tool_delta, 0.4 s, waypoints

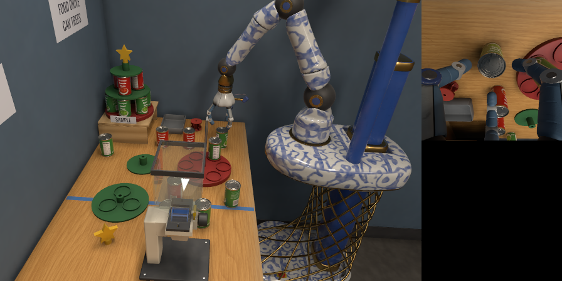R 86 673 1245, 0 100 0, -52 0 -86, 70, tips 0 -43 147, 37 21 147, -37 21 147. Base. Camera 797, 3 53 85, 100 -5 0

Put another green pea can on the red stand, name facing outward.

R502499548500500500501t500500500i500499500m500500500 B500500500
